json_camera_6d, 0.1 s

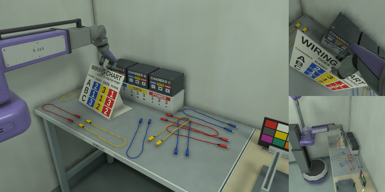R -216 -129 1283, -24 95 19, 66 2 75, 17, tips 15 32 122, 23 65 123, 6 64 123, -9 31 78, -18 33 70. Base. Camera 1423, -2 -89 -46
{"arm": {"position": [-0.216, -0.129, 1.283], "rotation": [-0.710, -0.309, 0.633, 0.661, 0.019, 0.751], "gripper": 0.017, "thumb": [0.015, 0.032, 0.122], "index": [0.023, 0.065, 0.123], "middle": [0.006, 0.064, 0.123], "ring": [-0.009, 0.031, 0.078], "little": [-0.018, 0.033, 0.070]}, "base": [0.000, 0.000, 0.000]}

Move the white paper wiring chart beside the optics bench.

{"arm": {"position": [-0.216, -0.129, 1.283], "rotation": [-0.710, -0.309, 0.633, 0.660, 0.019, 0.751], "gripper": 0.011, "thumb": [0.015, 0.035, 0.121], "index": [0.023, 0.063, 0.123], "middle": [0.007, 0.062, 0.123], "ring": [-0.009, 0.031, 0.077], "little": [-0.018, 0.033, 0.071]}, "base": [0.000, 0.000, 0.000]}
